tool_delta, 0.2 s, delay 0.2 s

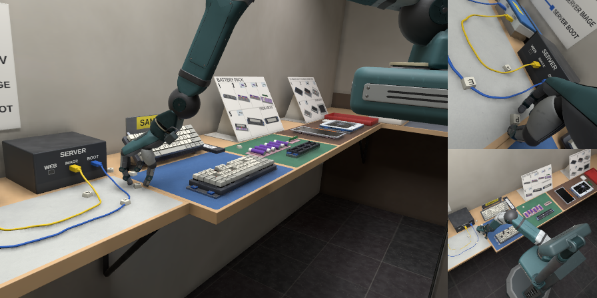R -203 300 787, 0 100 8, -99 -1 11, 15, tips 15 26 124, 16 68 125, 7 44 73. Camera 1138, 1 25 97, 100 -6 0

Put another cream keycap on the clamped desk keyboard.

R498499501491548565501t500500500i500500500m499500501
